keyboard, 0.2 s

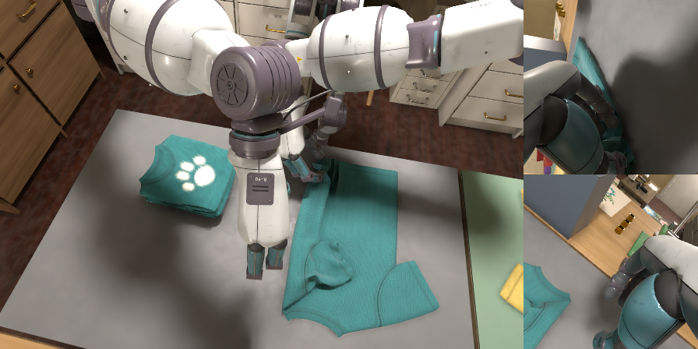R 8 503 172, -1 100 0, -4 0 -100, 46, tips 21 25 153, 30 91 155, 6 91 154. L 128 663 411, 63 77 -13, 27 -6 96, 33, tips 21 -31 153, 30 -85 154, 6 -85 154. Base. Camera 694, 0 87 50, 100 0 0

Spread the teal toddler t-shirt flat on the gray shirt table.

L> x9 thumb 0 -4 0 index 0 2 0 middle 0 2 0
